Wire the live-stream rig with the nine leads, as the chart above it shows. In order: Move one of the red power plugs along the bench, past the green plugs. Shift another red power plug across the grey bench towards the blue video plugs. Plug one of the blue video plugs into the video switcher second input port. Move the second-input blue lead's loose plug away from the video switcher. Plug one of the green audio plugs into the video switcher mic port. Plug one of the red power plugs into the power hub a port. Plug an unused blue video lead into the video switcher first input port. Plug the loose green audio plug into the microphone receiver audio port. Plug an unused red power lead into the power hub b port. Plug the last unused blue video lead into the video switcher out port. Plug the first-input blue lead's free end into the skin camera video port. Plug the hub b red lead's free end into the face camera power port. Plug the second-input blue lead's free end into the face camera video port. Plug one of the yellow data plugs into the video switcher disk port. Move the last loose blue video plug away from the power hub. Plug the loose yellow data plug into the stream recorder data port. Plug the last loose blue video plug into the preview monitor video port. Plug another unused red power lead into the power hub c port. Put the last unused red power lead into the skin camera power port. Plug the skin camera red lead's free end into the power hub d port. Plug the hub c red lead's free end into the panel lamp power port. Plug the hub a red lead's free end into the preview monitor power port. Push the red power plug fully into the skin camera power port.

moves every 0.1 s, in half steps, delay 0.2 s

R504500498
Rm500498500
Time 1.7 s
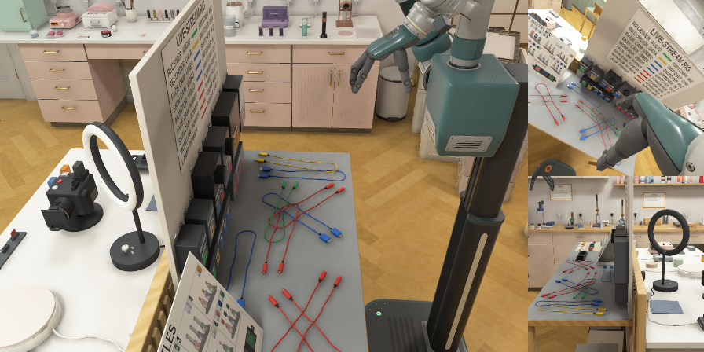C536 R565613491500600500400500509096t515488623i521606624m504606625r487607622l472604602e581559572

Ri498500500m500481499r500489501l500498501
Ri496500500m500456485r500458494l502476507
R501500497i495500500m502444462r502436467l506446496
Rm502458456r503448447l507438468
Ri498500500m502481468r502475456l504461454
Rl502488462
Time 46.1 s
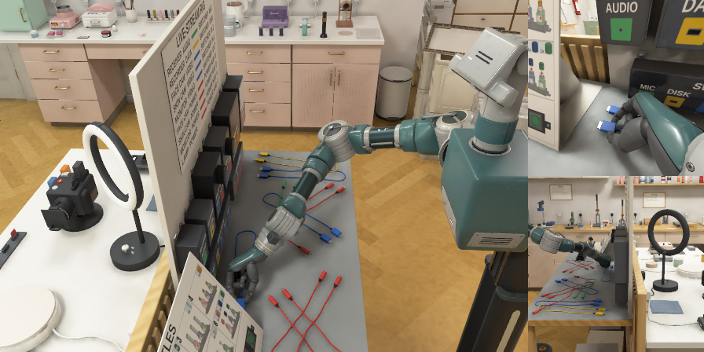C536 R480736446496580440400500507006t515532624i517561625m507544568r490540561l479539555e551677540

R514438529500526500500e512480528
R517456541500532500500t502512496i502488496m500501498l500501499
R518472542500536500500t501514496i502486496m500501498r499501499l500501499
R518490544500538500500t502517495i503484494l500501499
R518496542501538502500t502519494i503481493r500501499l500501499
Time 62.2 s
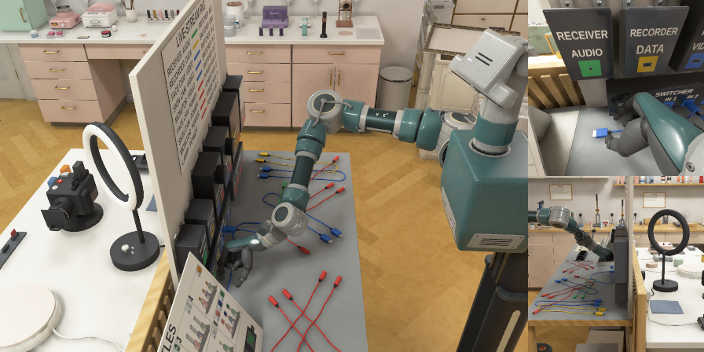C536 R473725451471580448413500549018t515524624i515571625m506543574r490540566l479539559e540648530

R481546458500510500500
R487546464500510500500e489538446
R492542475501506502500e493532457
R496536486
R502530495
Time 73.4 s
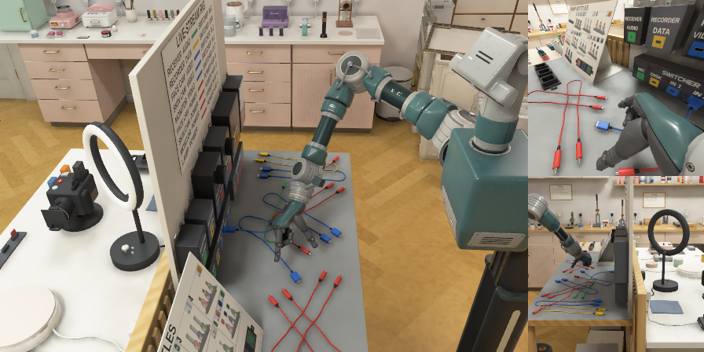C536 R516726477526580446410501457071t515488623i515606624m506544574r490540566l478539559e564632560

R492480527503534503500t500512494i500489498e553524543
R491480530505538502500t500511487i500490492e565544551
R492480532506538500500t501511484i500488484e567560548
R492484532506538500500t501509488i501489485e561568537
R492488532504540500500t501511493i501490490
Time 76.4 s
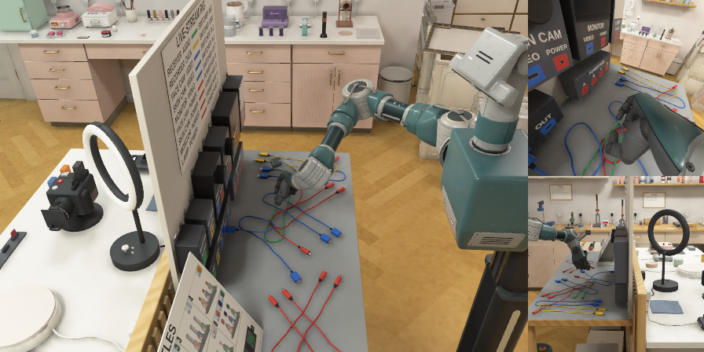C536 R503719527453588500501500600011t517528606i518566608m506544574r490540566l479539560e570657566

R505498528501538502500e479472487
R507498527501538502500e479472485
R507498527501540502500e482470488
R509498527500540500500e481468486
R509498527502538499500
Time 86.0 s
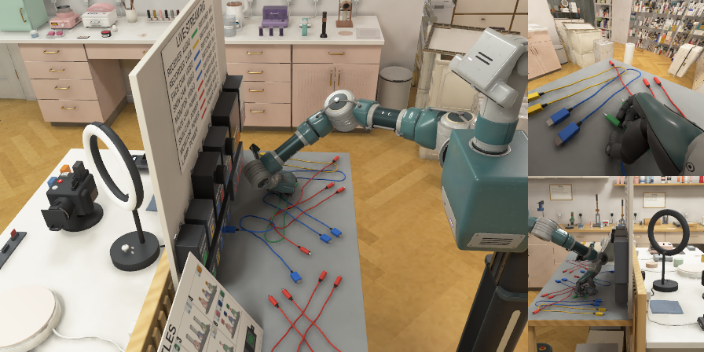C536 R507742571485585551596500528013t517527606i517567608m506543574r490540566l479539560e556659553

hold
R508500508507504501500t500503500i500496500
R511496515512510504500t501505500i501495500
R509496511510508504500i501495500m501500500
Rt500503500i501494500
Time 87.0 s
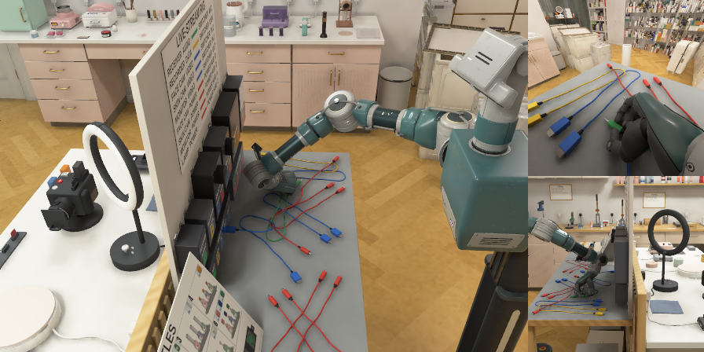C536 R508741573487581556597500523003t518533607i519558608m507543574r490540566l479539560e556660553

Rt501511494i502489493m500500499r500500499l500500499
Rt503521487i505480485m500500497r500500497l500500497
Rt504529478i507473476l501500497
R501496497t503526482i506476480m500500497r500500497
R501494497t503522485i505479484m500500497r500500497l501501498
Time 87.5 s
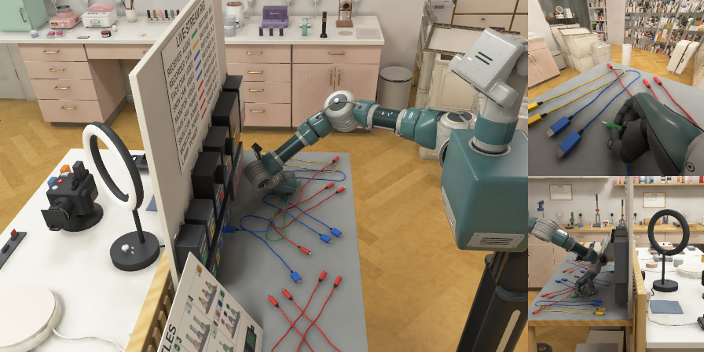C536 R508741573487581556597500523001t518534607i518556609m507543573r490540565l479539559e556660553

R501490497t503521486i505480486m500500497l500500498
R502484499t502517489i503483489m500500497r500500497l500500498
R504468498t502516490i504484490m500500497r500500497l500500498
R504458498m500500497l500501498
R501470497i503484490m500500497r500501497l500501498
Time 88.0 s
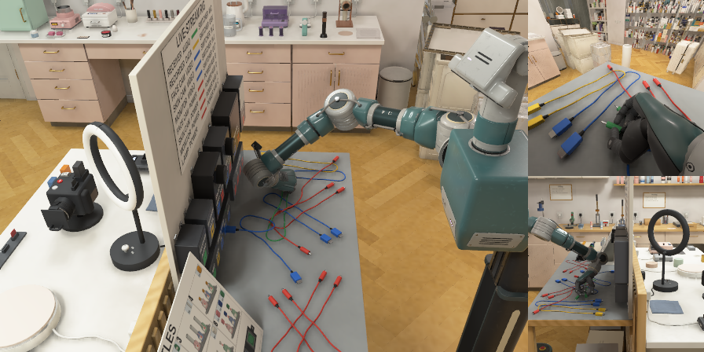C536 R508739573487581556597500523000t518534608i519555609m507544568r491540560l479540555e556659554

R501488497
Rm500501498l500501498
Rr499501499
R503494497
R510474494
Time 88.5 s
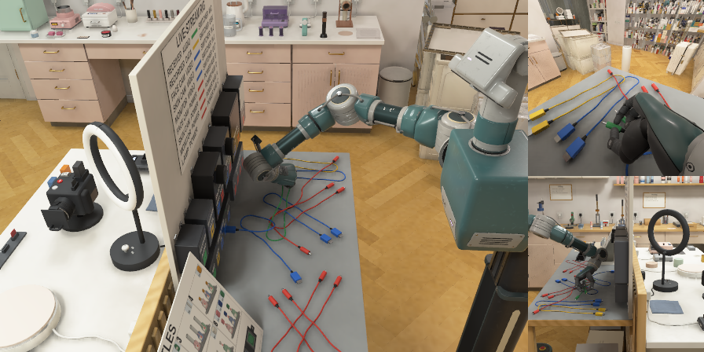C536 R508734573486581556597500523001t518534608i519555610m507544564r491541557l478541552e557655555

R519448488500498500500i503484489m500501499r500502499
R524430470498492501500
R527422450499486503500
R527422435499480503500t502518489i503483488e523456519
R525430425496478502500t502520487i504480485e511450506
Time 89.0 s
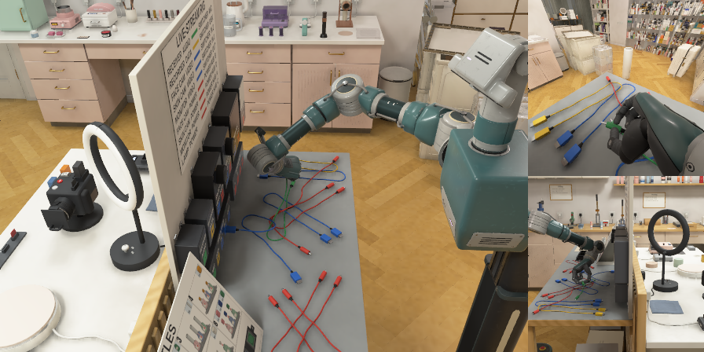C536 R512723569484582555596501527001t518534608i519555610m507545563r490543556l478542551e561650560

R527452413496474502500t503523485i505478483e500448494
R527472402496472502500t503525482i505476480
R524488397494470502500t504528479i506474477
R520496396494470502500t504530476i507473474e473474472
R515500394494468502500e464470461
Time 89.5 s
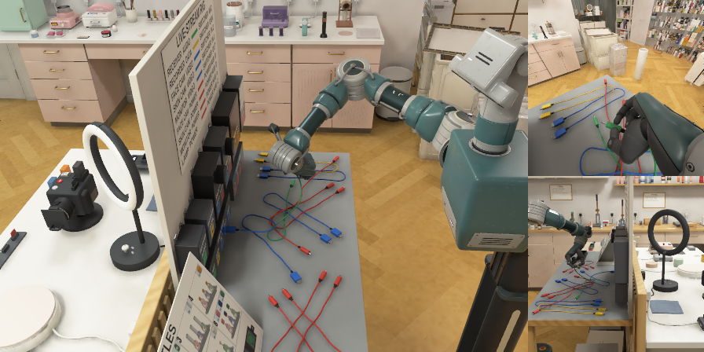C536 R518710547470583547587504549001t518534608i519555610m507546563r490543556l478542551e564638561

R509500392494468502500
R501500393494468500500t504528478i506473476
R493500395494468500500i507473476e454486441
R485500396492466501500e456472430
R477498397492466501500t504524482i506476480m500500499r500501499l500501499e460478430
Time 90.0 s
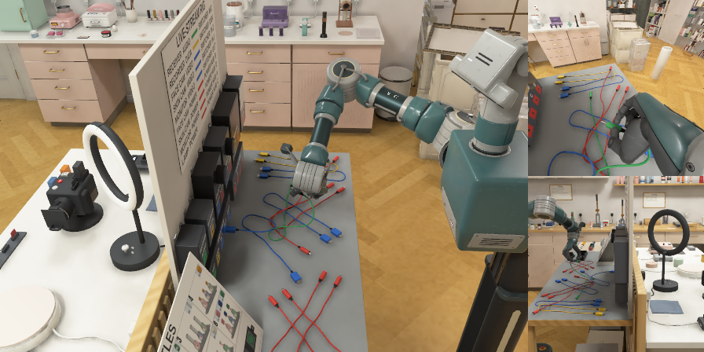C536 R520710518456584532569509572001t518535608i519556610m507546563r490543556l478542551e554634550

R469498400493468499500t503521486i505479485m500501498r500501498l500501498
R462500403493470499500t502516489i504483488m500500498
R456500405494470500500t502516490i504484489m500500499r499500500
R452500405494468500500m500499501l500500501
R449504409495468498500
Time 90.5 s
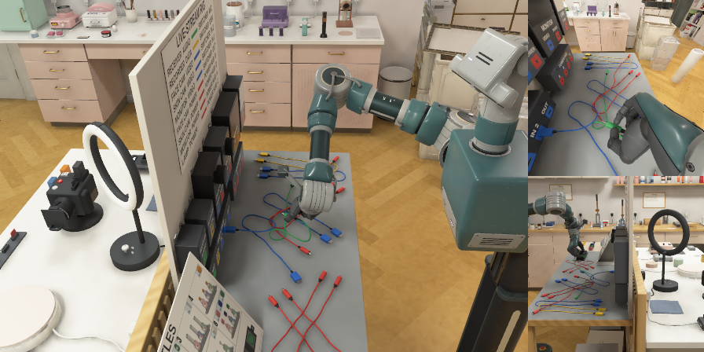C536 R512710491450586513546514588001t518534608i518555610m507546561r490544554l478543549e543630532

R447510414495470498500t502519488i504482487
R447528420494474500500t503522485i505480484l501499501e480534452
R448548426494476500500t503524483i505477482m500500501
R450564436496478500500t504527480i506475479
R447568446497480499500t504529478i507474476
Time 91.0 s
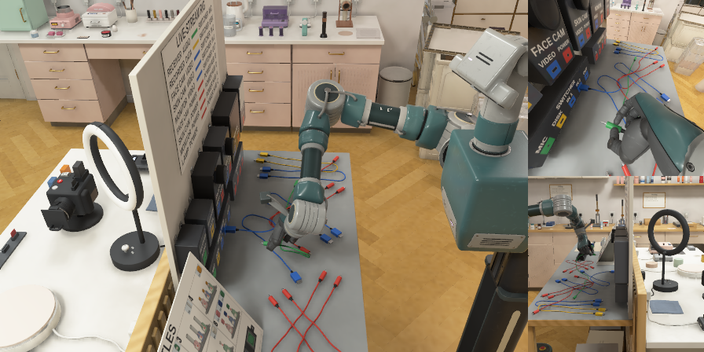C536 R498714467450586495521518596001t518534608i519555610m507545562r489544555l478542551e537634516

R445564467498486501500t505530476i507473474
R440554486498494501500
R444534500
R454518504
R476506504
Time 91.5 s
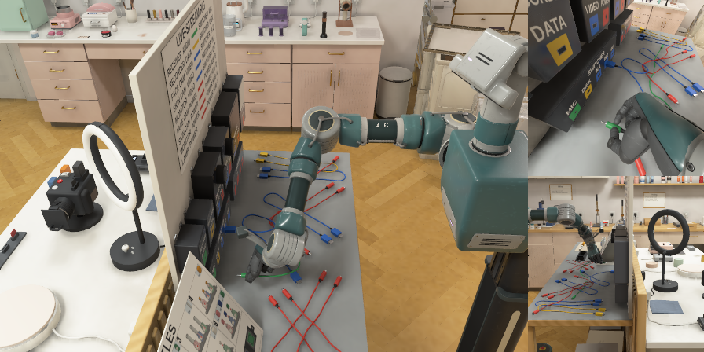C536 R482730457452587487509520598001t518534608i519555610m507545563r489544555l478542551e534647504

Rt503527480i506475479m500500499
R502498499t503523484i505478483m500501498r500501499l500501499
Rt502519487i504481486r500501498
R498500501500498500500t502516490i503484489r500500499
R482502508501494502500m500499501
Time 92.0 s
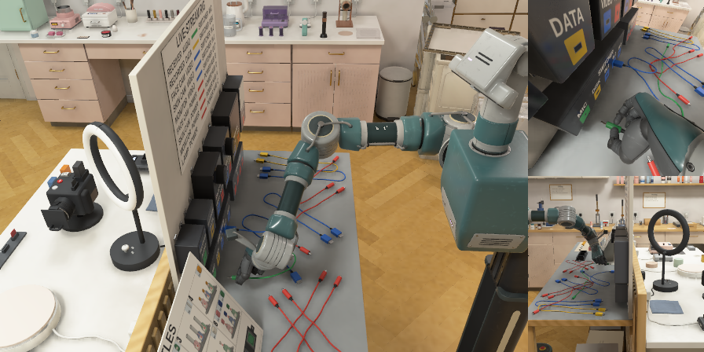C536 R477732458452586487509520598001t518534608i519555610m507545562r489544555l478542551e533649502

R466504512501492502500
R467502509501494502500
R476500504
R485498500
R488498498r500500501l501499501
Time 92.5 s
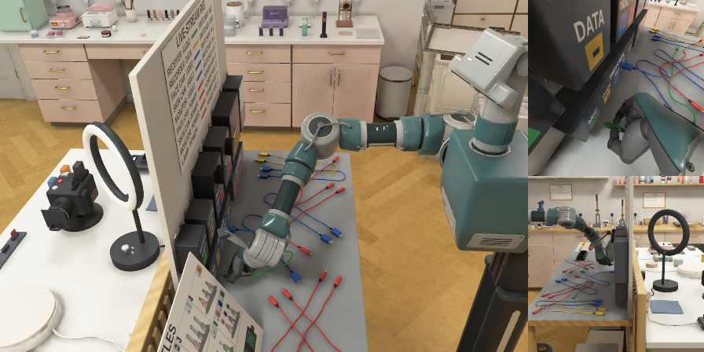C536 R471732460451586485504520598001t518534608i519555610m507545562r490544555l478543550e533650503

R492496497
R495494498t502518489i503483488
R495492498t503521486i504481485m500500501
R495492498t504523484i505478483
R490494498500502504500t505526481i506476480
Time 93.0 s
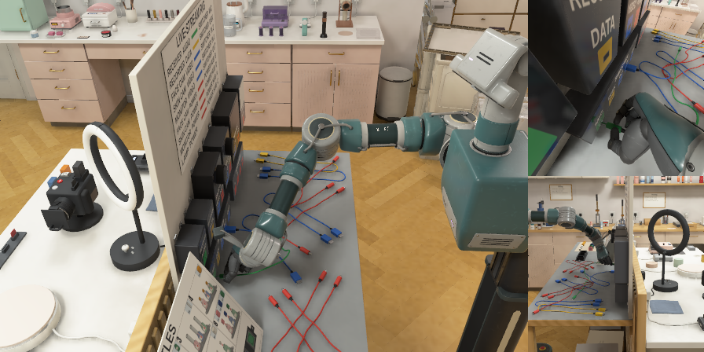C536 R469732460451586485504520598001t517534608i519555610m507545562r490544556l478542551e533651501

R486498497499502509500t505528479i507475478
R488500498t504531476i507472475
hold
Rt505530476
hold
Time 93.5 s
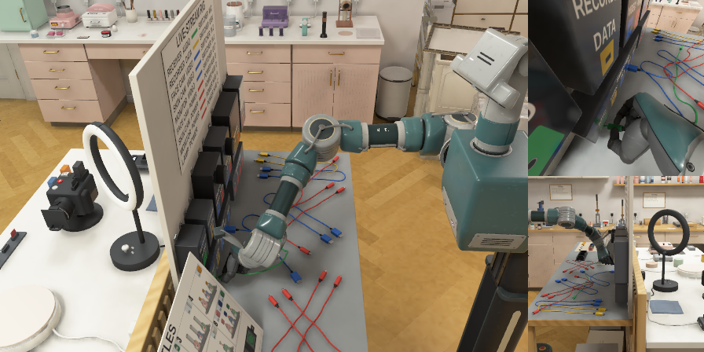C536 R467731459449584485504520598001t517534608i518555610m507545563r490544556l478542551e533651501

hold
R500498500
R509498501
R517498499
R523498497t504529477i507472475
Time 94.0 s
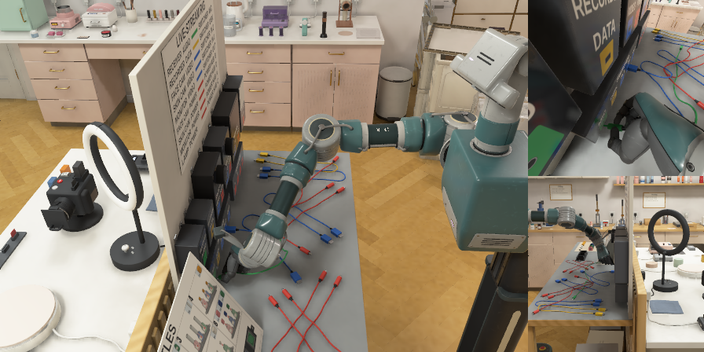C536 R467731459448584485504520598001t517535608i518556610m507545563r490544556l478542551e533651501

R523498497t503526482i506475480m500501499r500500499l500501499
R521498498t503522485i505478484m500501498r500501498
Rt502518489i504482488
R506498498t502517489r500500499
Rm500499501r500500501l500500501
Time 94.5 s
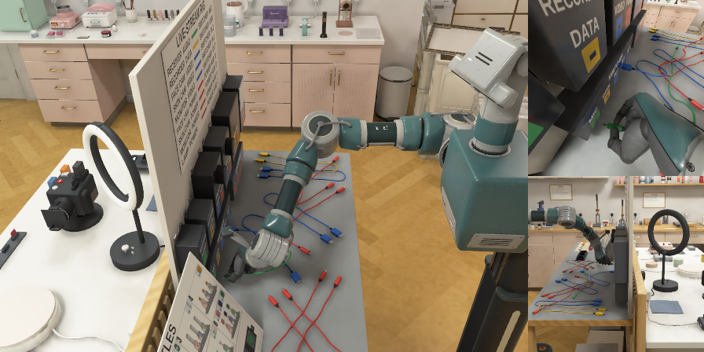C536 R472731459448584485504520598001t518535608i518555610m507546562r490544555l478543550e533649503

hold
R502500499501500502500
R502500499502504514500
R501502497502510525500e500526496
R501504497504512531500
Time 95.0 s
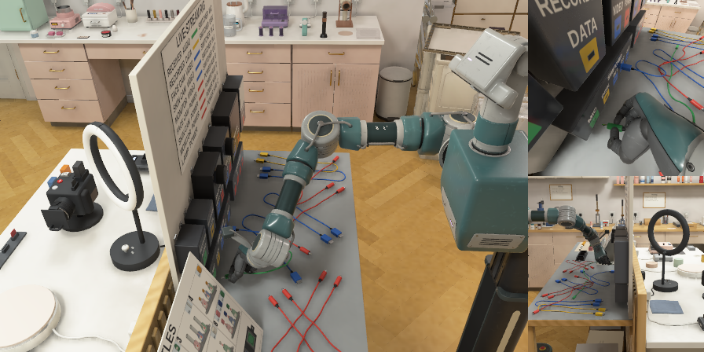C536 R472731459448584485504520598001t518534608i518555610m507545562r490544555l477543550e533649503

R500504500504510531500
R493500499502506521500
R487500501
R486500502
R489500500
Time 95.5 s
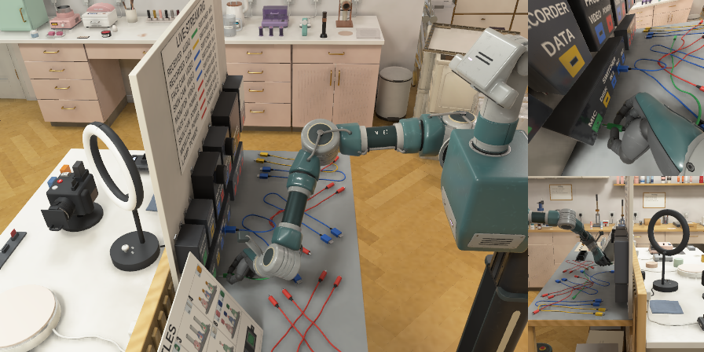C536 R470731459429570492508519598001t518534608i518555610m507545562r490544555l477543550e533654500

R495498498
R499494498
R499494498r500499500l501499500
R499494498
hold
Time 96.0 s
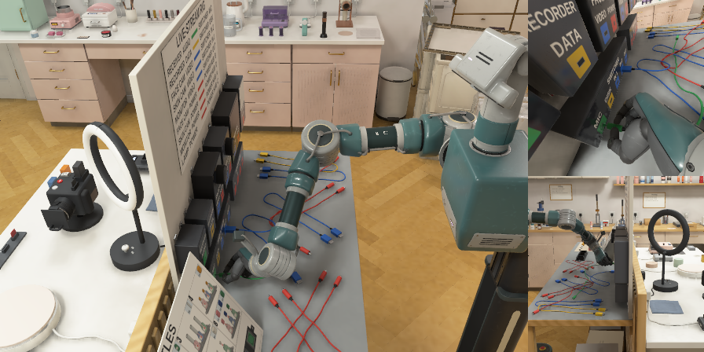C536 R468731459429570492508519598001t518534608i518555610m507545562r490544556l477543550e533654500

R501494497
Rt502520488i504480486
Rt503523485i505478483
Rt503525482i506476480
Rt504528480i507474477
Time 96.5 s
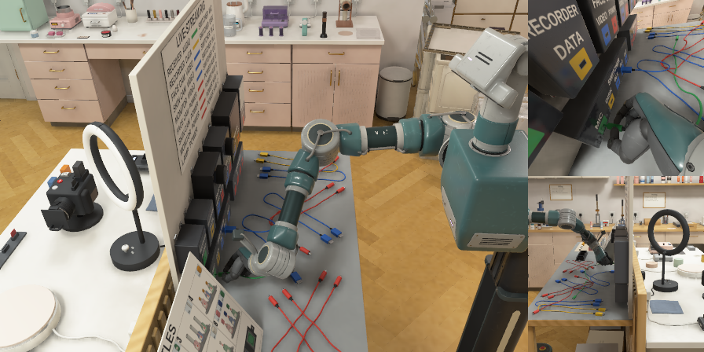C536 R468730459429570492508519598001t518534608i518555610m507545562r490543556l478542550e533653500

Rt505531476i508471473
R497498497i508471473
R492498497
R488500496
R485500495
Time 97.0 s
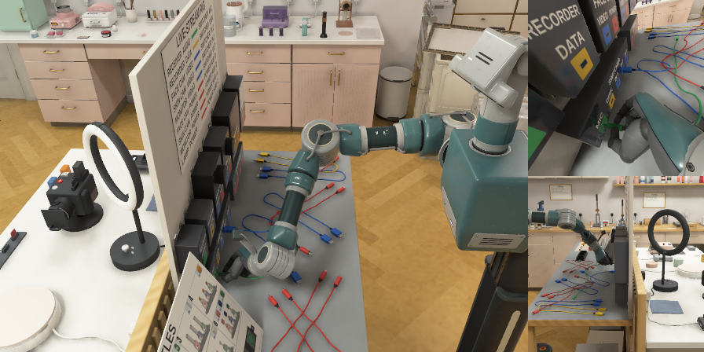C536 R467730459429570492508519598000t517536608i518557610m507545562r490543556l478542550e533654500

R481500495
R481500495
R481496497e500512494
R481494495e500516496
R477494497e500516496
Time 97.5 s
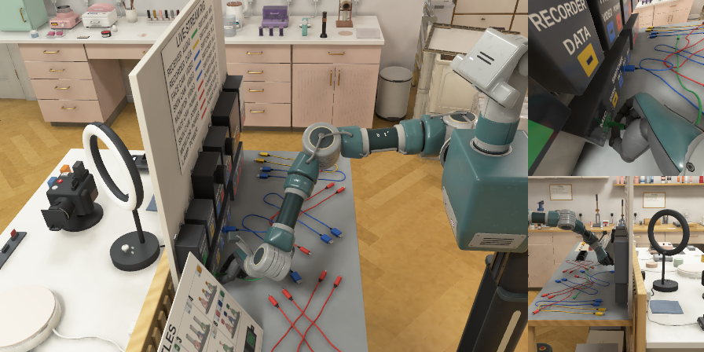C536 R465731459429570492508519598000t516538607i518559611m507545562r490543556l478542550e533655498

R477496497t507526479e501518497
R478494494e501520497
R478492494e502512495
Re500510494
hold
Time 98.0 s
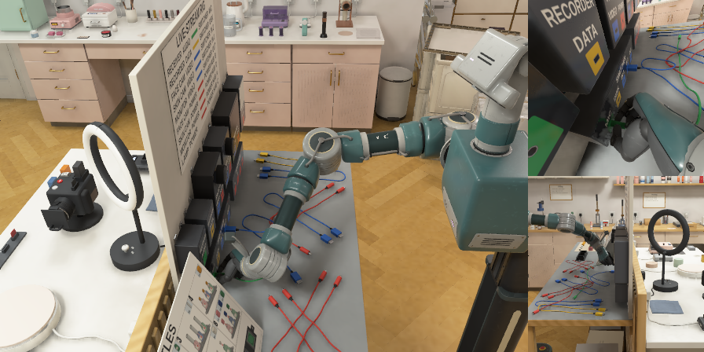C536 R463731458429570492508519598000t515540606i517561611m507545562r490543556l478542550e534659498

hold
hold
hold
hold
hold
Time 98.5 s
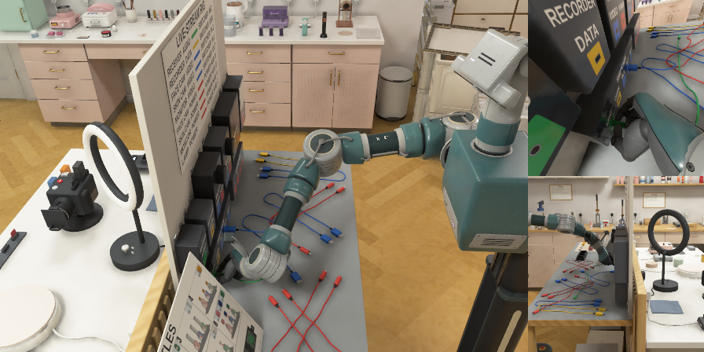C536 R463731458429570492509519598000t514541605i517562611m507545562r490543556l478542550e534661498

hold
hold
hold
hold
hold
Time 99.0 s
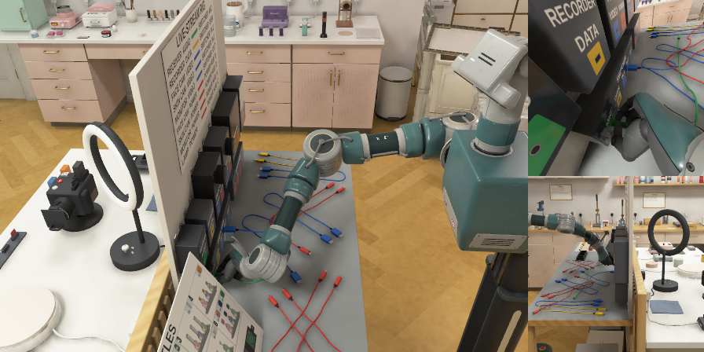C536 R463731458429570493509519598000t514541605i517562611m507545562r490543556l478542550e534661498

hold
hold
hold
hold
hold
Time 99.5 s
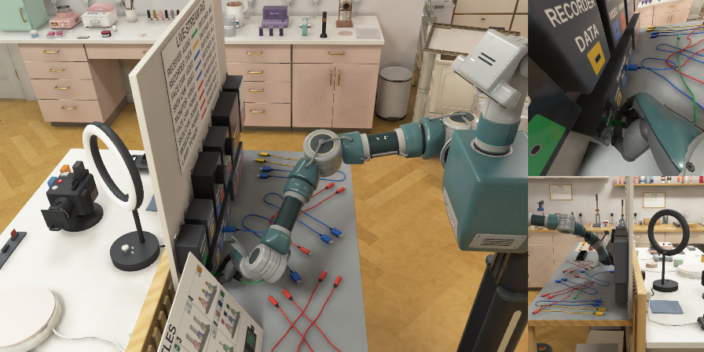C536 R463731458429570493509519598000t514541605i517562611m507545562r490543556l478542550e534661498

hold
hold
hold
R490496498t507521483i508467475m500500501r500500501l500500501
R499498498t505509494i505479487m500499505r500499502
R501498497t503495500i501495495m499499510r500499505l501498504
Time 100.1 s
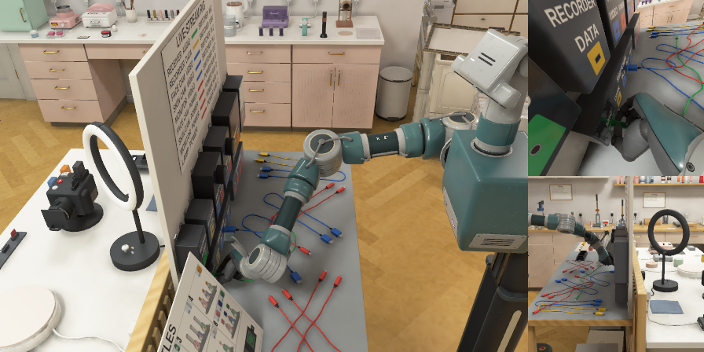C536 R463731458429570493509519598000t514541605i517562611m507545562r490543556l478542550e534661498

R503494497t503489501i500503497m499500508r500498506l501498505
R514472492t503489501m500500506r500498506
R531452491i500504498m500499504r500499505
R555440492t500497500i500501499m500500502r500500504l500500502
R576442495t499500500m500500502r500500503
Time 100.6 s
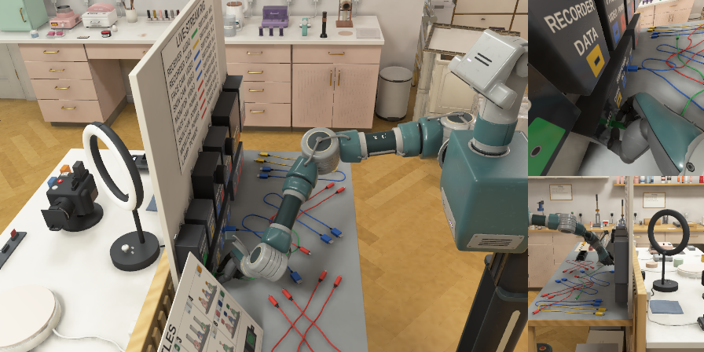C536 R463729458429570492508519598007t518532606i518564608m506544572r490541562l478540556e534659500

R592462492i500499501l500500502
R599484489
R601500488l500500502
R599506487
R589508489l501500501
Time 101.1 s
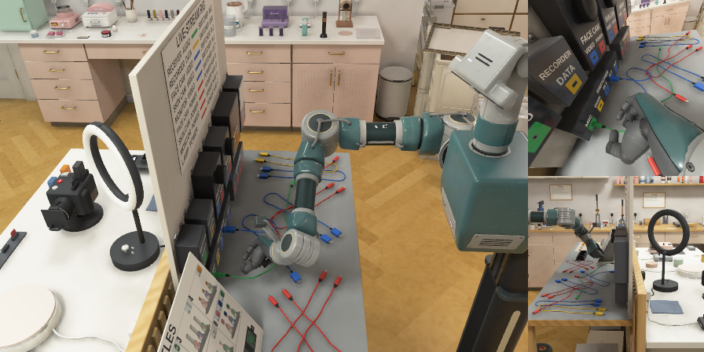C536 R483717456429570491507519598010t517529606i518565608m506544575r490541566l478540558e534651507

R572508492
R543506495
hold
hold
hold
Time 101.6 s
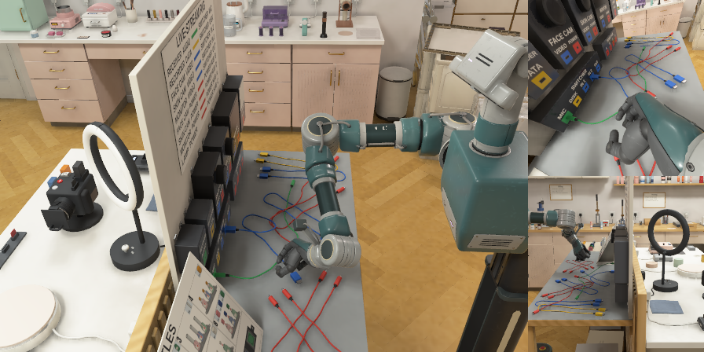C536 R503719454429570492508519598009t517529606i518564608m506544575r490541566l479540559e534653507

hold
hold
B500498502
B499491506
B497481513
R503498503 B495471521
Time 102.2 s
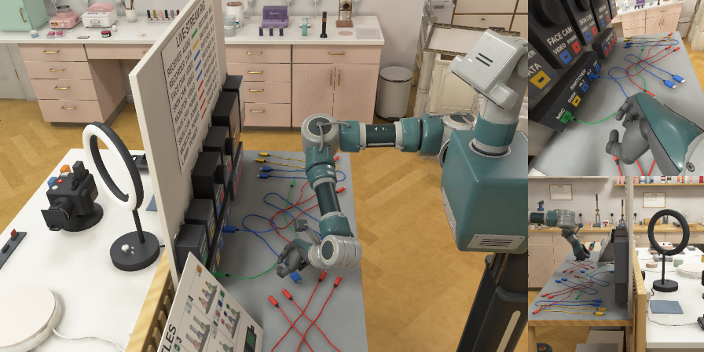C536 R503719454429570492508519598009t517529606i518564608m506544575r490541566l479540559e534653507

B494462527
B494454532
B494449536
B493446539
B493444540
